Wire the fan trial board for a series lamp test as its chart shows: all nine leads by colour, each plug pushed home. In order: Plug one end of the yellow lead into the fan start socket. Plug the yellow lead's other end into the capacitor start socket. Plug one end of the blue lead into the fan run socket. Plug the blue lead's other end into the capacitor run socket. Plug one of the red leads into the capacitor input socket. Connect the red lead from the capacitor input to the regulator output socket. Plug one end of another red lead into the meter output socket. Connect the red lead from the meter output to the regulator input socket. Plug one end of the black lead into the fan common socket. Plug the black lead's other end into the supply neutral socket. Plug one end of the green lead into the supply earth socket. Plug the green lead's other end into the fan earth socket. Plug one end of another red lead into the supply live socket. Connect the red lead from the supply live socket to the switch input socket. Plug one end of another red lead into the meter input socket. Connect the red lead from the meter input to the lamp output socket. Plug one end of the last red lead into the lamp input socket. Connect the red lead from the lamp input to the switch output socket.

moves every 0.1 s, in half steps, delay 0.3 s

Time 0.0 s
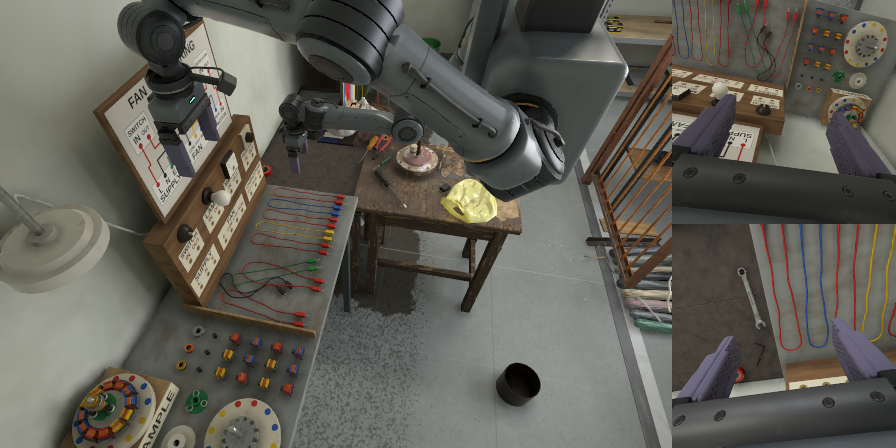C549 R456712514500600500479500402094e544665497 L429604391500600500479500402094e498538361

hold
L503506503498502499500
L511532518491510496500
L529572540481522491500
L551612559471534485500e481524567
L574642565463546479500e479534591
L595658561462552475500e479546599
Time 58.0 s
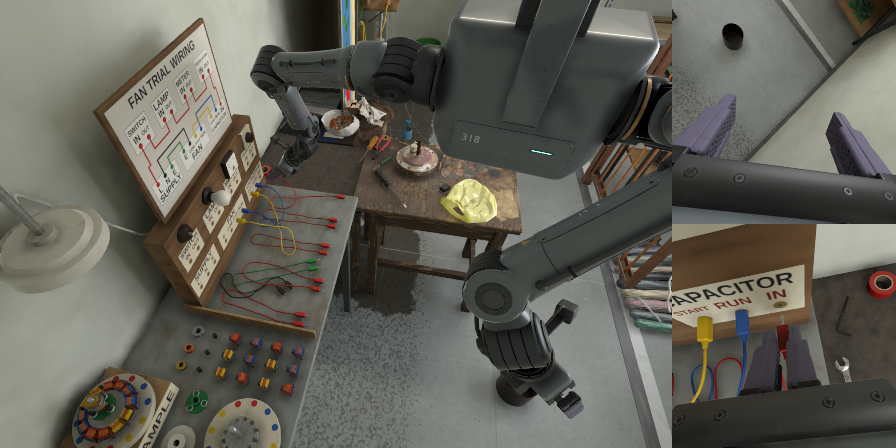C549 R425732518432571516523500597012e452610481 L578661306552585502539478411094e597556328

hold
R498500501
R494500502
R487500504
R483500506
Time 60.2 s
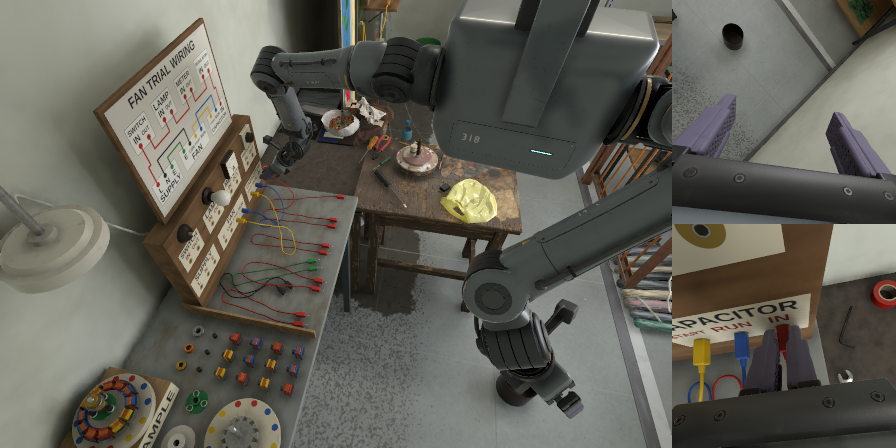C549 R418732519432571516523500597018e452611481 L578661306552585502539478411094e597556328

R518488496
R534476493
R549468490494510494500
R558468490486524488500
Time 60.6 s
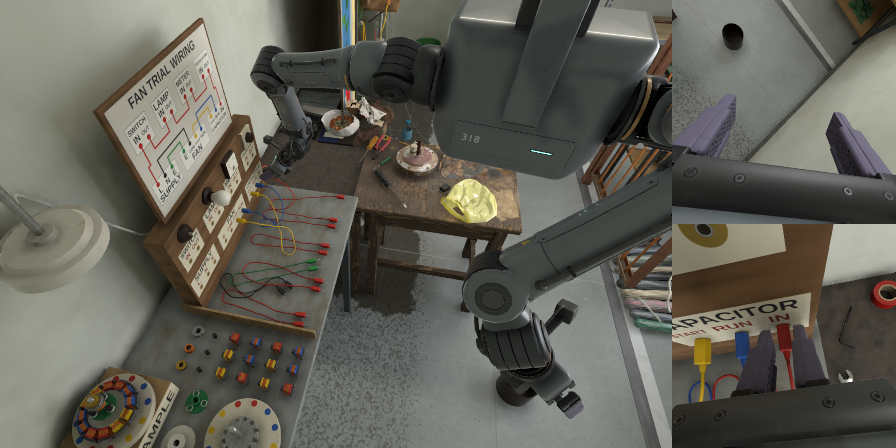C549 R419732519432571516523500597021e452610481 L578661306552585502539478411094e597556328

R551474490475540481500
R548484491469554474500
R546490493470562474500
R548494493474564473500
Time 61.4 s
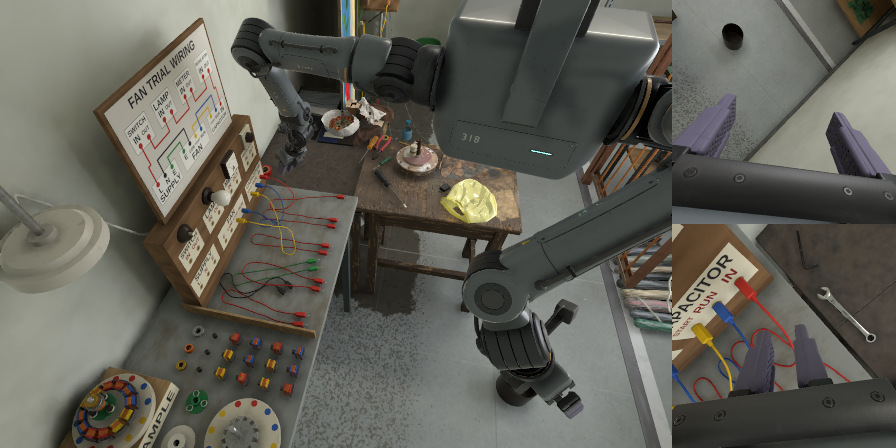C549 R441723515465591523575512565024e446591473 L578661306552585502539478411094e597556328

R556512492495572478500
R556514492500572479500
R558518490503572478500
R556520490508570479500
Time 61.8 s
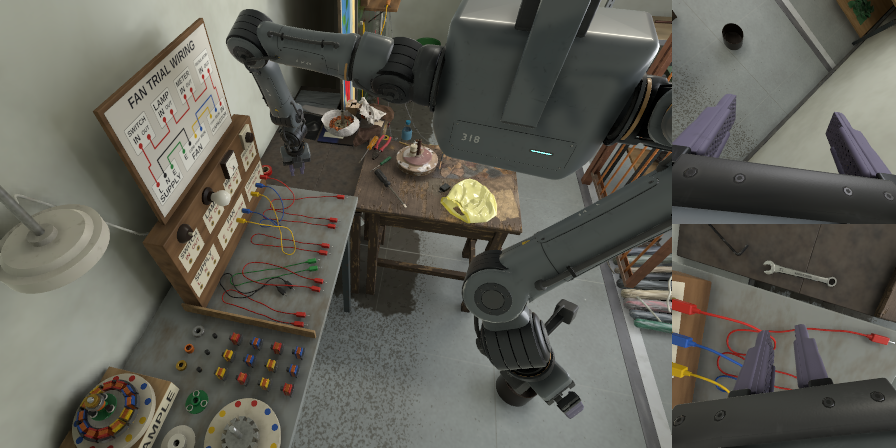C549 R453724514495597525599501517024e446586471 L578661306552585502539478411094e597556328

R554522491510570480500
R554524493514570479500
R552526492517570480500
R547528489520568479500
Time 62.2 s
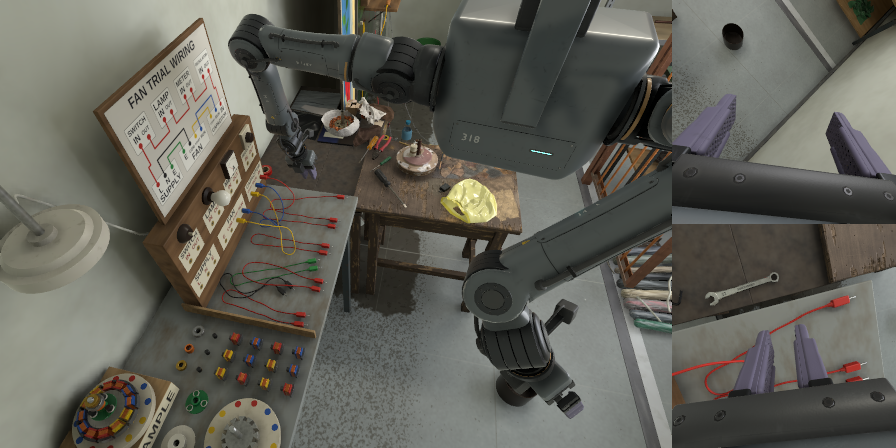C549 R465728512523594524592486463024e446589472 L578661306552585502539478411094e597556328

R541530491524566477500
R537530490529562478500
R531528492529556478500
R525528494527550481500
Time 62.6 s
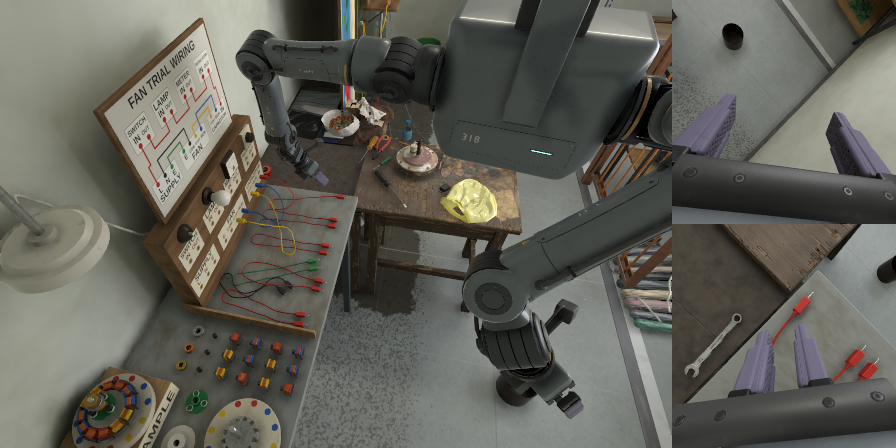C549 R476734510549585517558482420024e447599475 L578661306552585502539478411094e597556328

R520530496522536484500
R513530496515522489500
R507520496507510496500
hold
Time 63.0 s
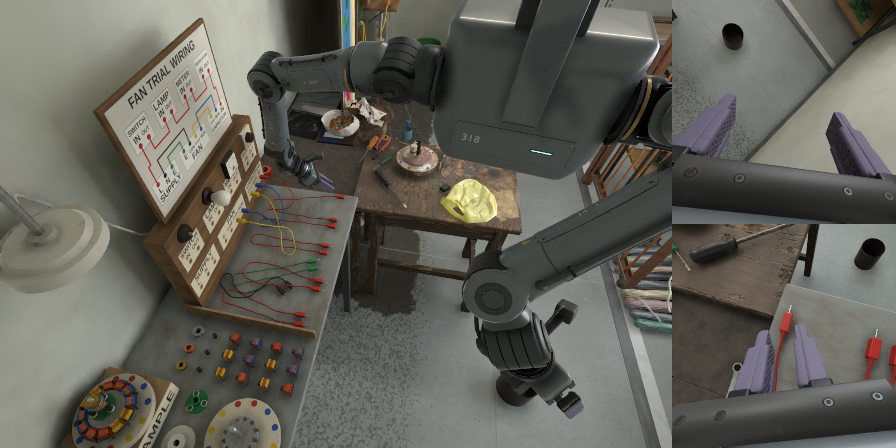C549 R482740508567574510519496402024e451612477 L578661306552585502539478411094e597556328

R499500503500500500500
hold
hold
R516510505501492502500
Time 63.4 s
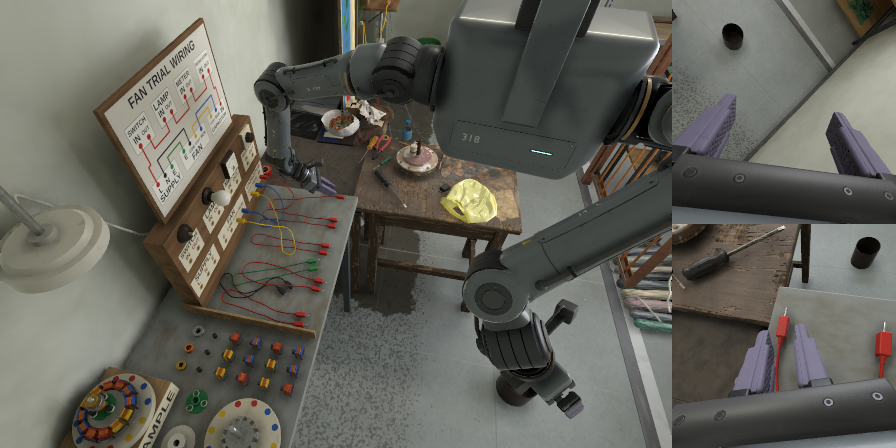C549 R484744508570571508512500401024e453619478 L578661306552585502539478411094e597556328

R530520509501488502500
R533528506500492500500
R525530505
R513524502
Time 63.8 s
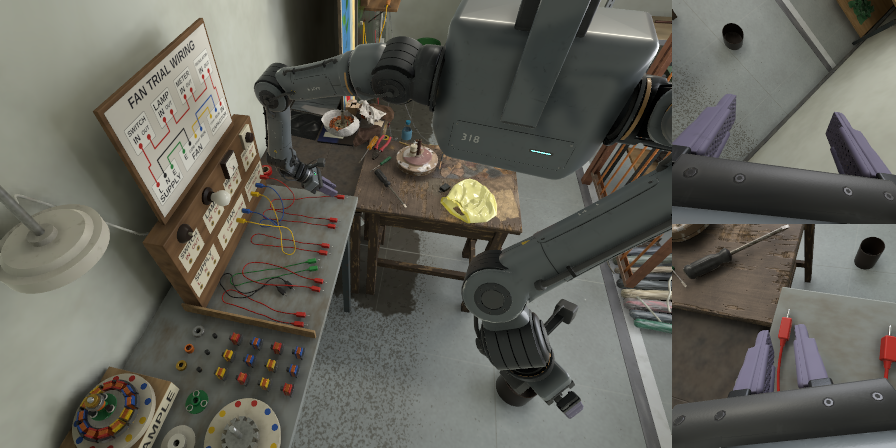C549 R486745509570571511515500401024e454620478 L578661306552585502539478411094e597556328

R505518503500500500476
hold
R500502500
hold
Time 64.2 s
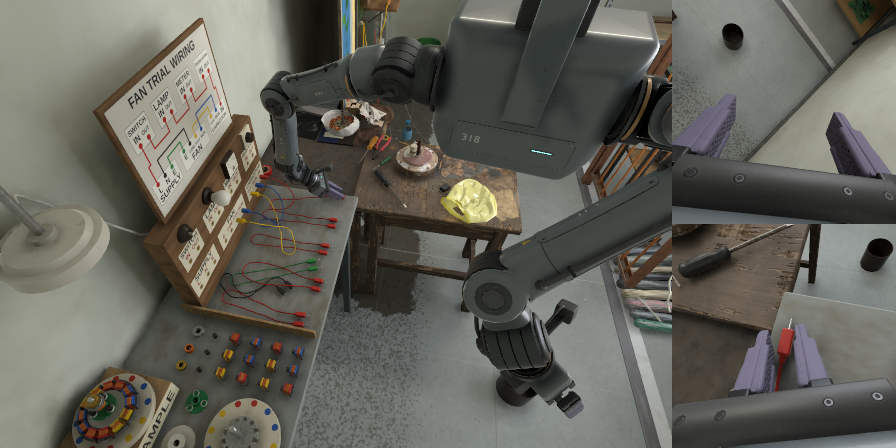C549 R491751509570571512517500402024e456626478 L578661306552585502539478411094e597556328

hold
hold
R500496500
R496480499498498501500e486478494
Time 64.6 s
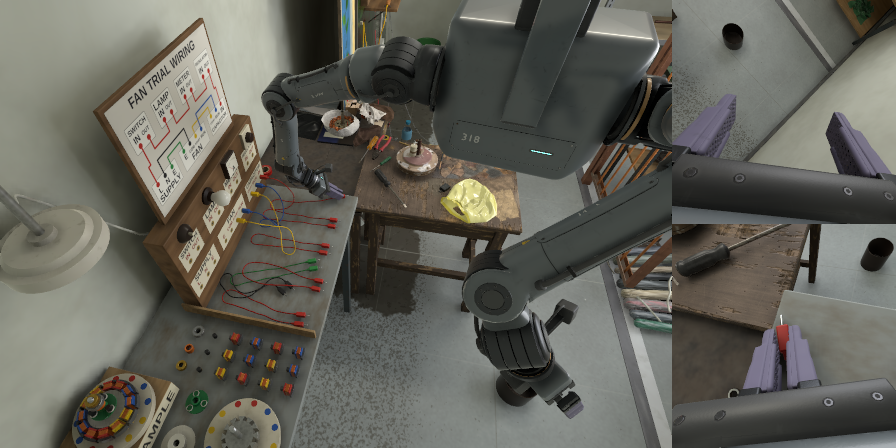C549 R491752510570571512517500402012e457627478 L578661306552585502539478411094e597556328

R492460501496494501500
R484450501488478502500
R478450503478460503500
R473456500470446505500
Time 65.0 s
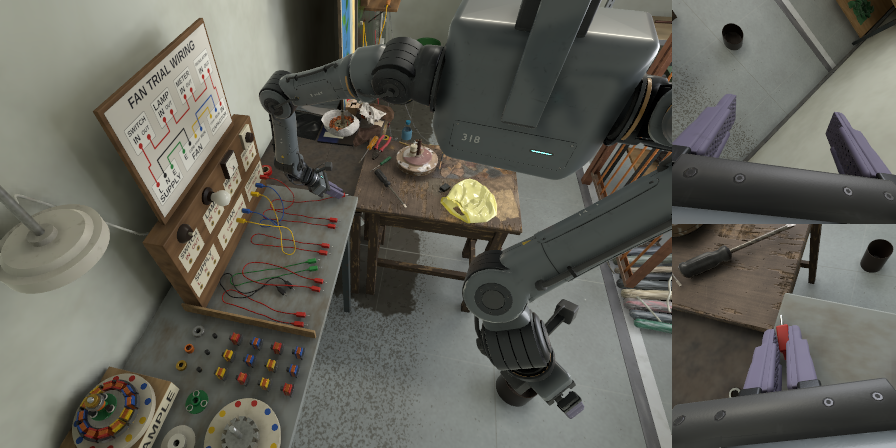C549 R490749509569571513519499402012e456625478 L578661306552585502539478411094e597556328

R469458502466438505500
R467460502466436505500
R463460503466436505500
R459460505468434504500
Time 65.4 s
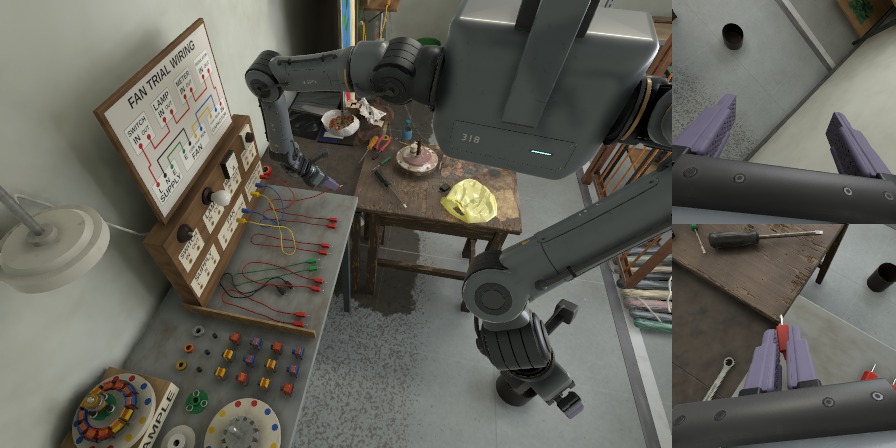C549 R485738510561577521550484415012e450611476 L578661306552585502539478411094e597556328

R453458505470434505500
R450458501471434507500
R446456503471434509500
R444456503475434512500
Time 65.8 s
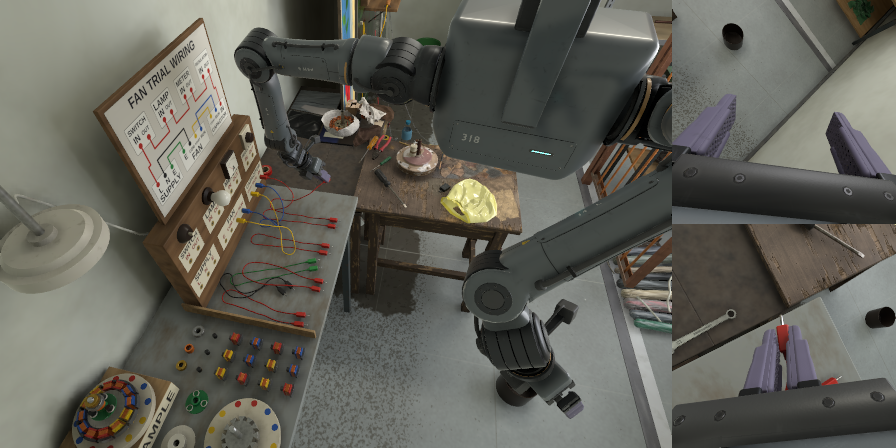C549 R476729511546585527584469455012e447597474 L578661306552585502539478411094e597556328

R442458504478434516500
R440458503482432516500
R436458504485432519500
R434460505489434525500
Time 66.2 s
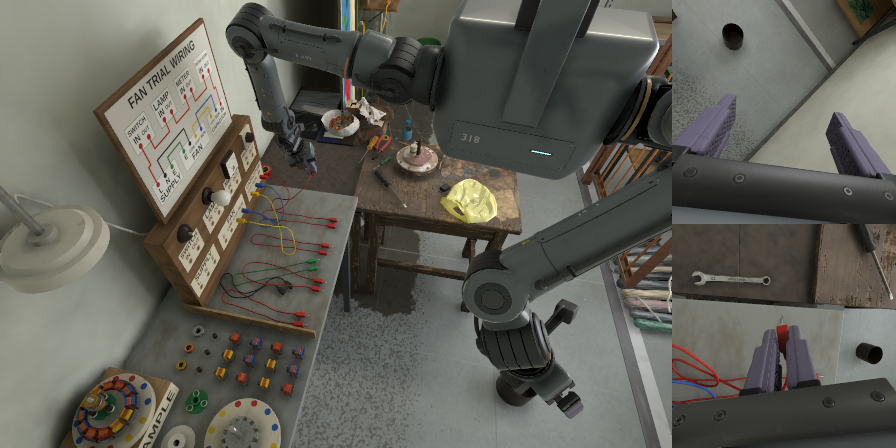C549 R464720511524593527596473508012e446583471 L578661306552585502539478411094e597556328

R436462504493434530500
R436464504498436534500
R437468506503438537500
R439474505509440541500
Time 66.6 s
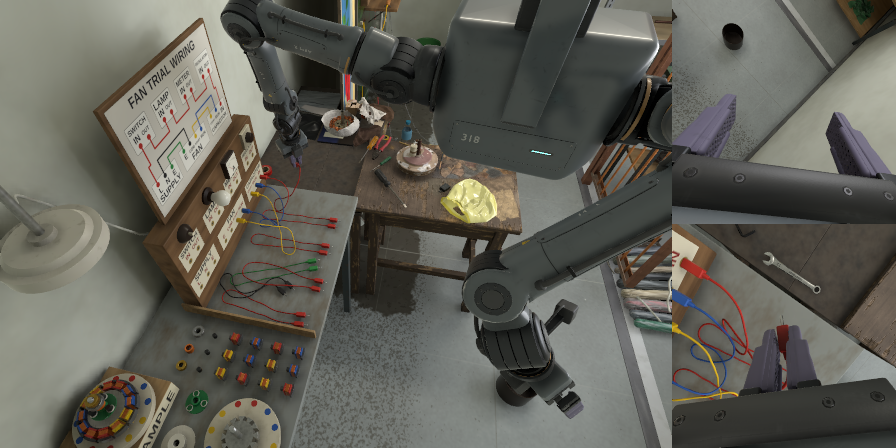C549 R450711512495597523582491557012e447573468 L578661306552585502539478411094e597556328

R441478505517444545500
R446484507523454545500
R452492507524464541500
R456504506518476530500
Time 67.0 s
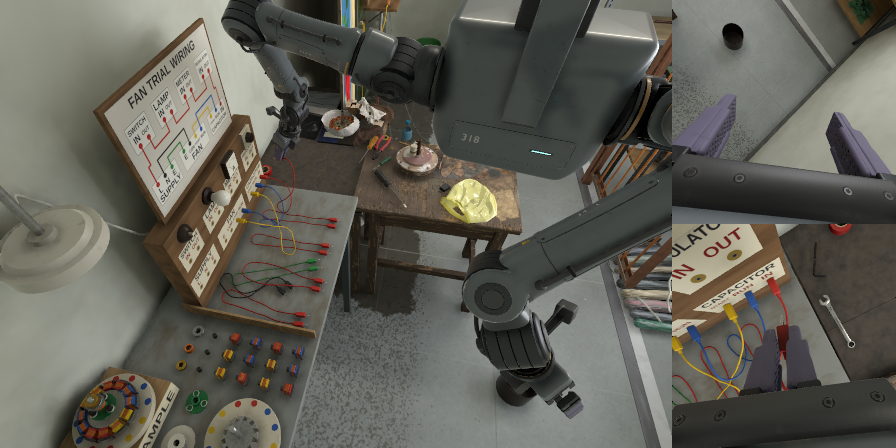C549 R436704513458589517547506588012e447574468 L578661306552585502539478411094e597556328

R459512505510488518500
R473510502504494507500
hold
hold
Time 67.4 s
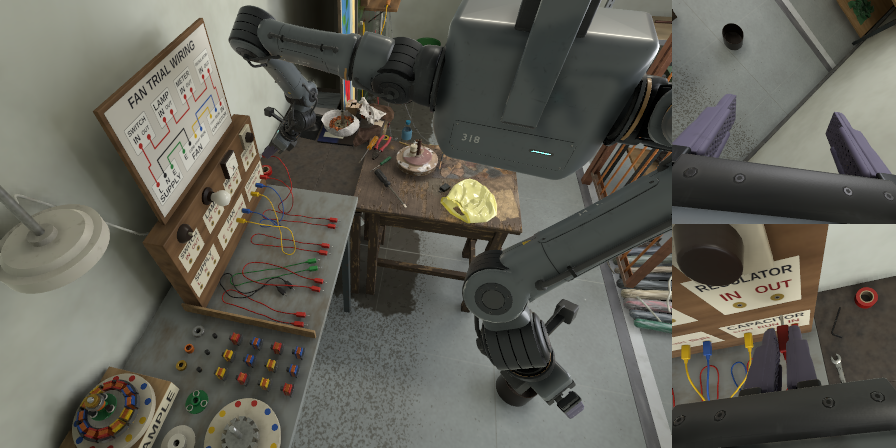C549 R426702514433572517524501597012e447585473 L578661306552585502539478411094e597556328

hold
hold
R496500501
R493502504
R487500504
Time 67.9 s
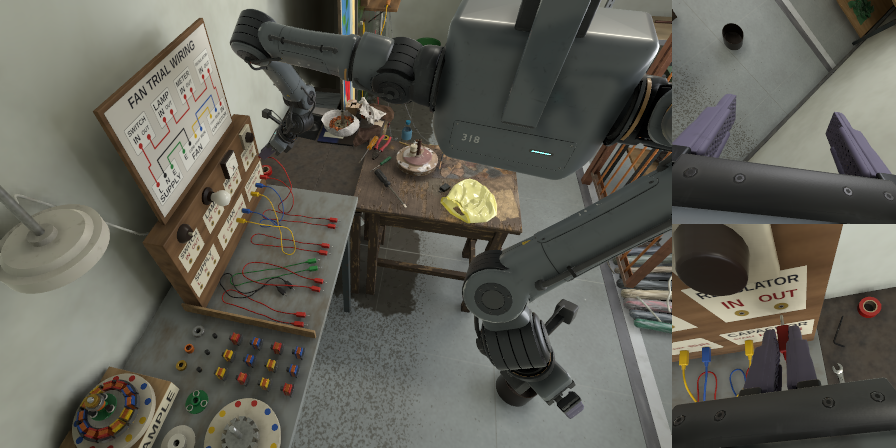C549 R424703514431571516523500597012e447587473 L578661306552585502539478411094e597556328

R483500506
R478498505
R478498505
R467496509
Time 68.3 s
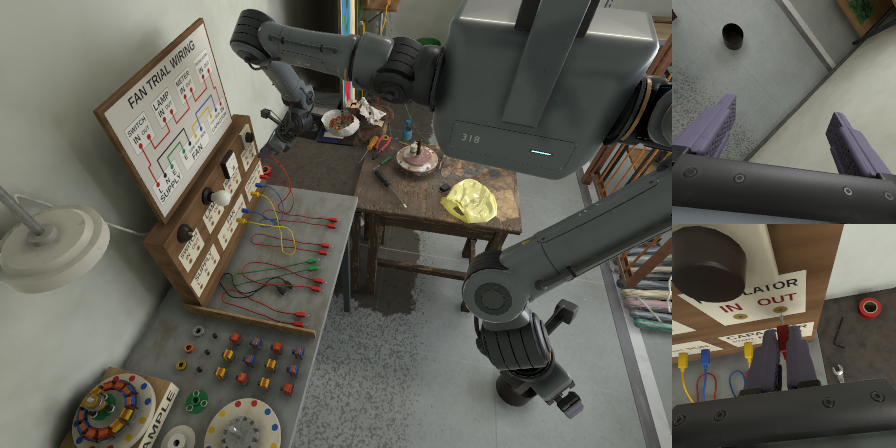C549 R422703515432571516523500597012e447587473 L578661306552585502539478411094e597556328

R459494509
R471494507
R477494506
hold
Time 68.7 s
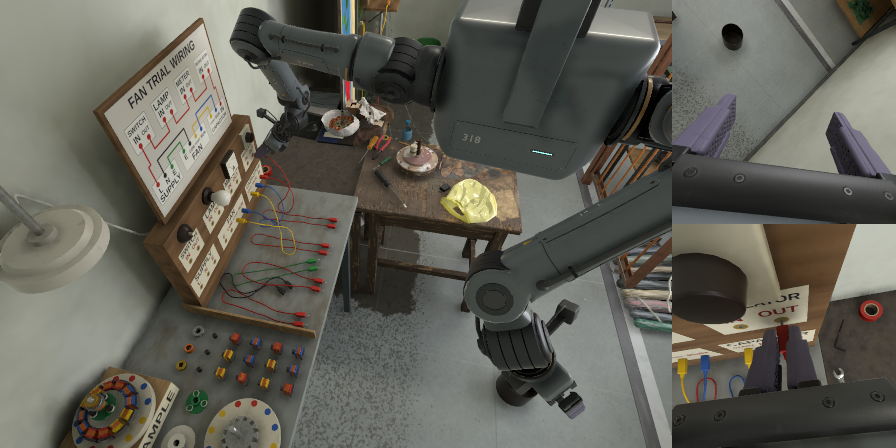C549 R419704516433572516523500597012e447586473 L578661305552585502539478411094e597556328

hold
R489496504
R498498501502500506514
R500500500502500506509
hold
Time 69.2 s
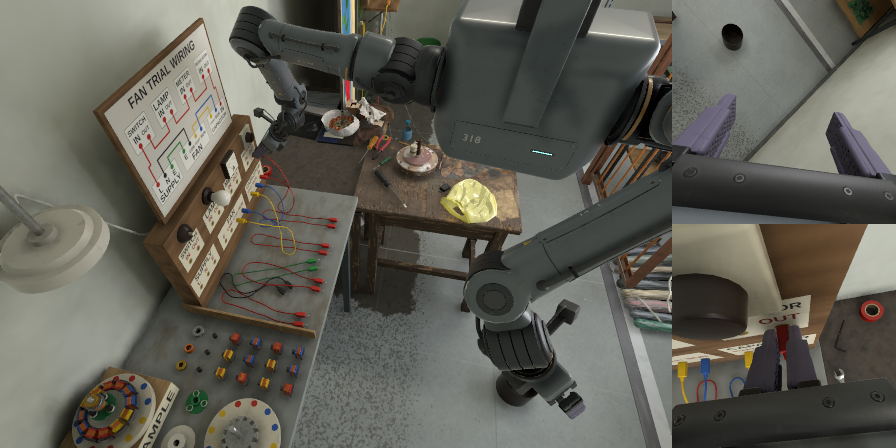C549 R418704516433573516523500597012e447585473 L578661305552585502539478411094e597556328

hold
hold
hold
R504498499
